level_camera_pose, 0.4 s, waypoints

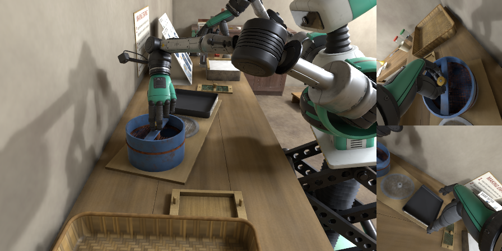R 100 220 1016, 0 100 0, -98 0 18, 96, tips 15 -12 123, 24 105 124, 6 106 125, -10 40 67, -22 39 60. L -85 368 689, -1 100 0, -12 0 99, 23, tips 15 -27 124, 24 -66 125, 6 -64 124, -10 -43 56, -22 -42 51. Base. Camera 486, 1 48 88, 100 -2 0
R525555504500600500402500518096t500500500i500500500m500500500r500500500l500500500 L479592422499600500488500599023t500500500i500500500m500500500r500500500l500500500 B500500500

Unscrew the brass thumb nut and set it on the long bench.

Ri499500500l501500500 L478592422499600500571500571029t500502500i500498500m500496500r500501504l500501503
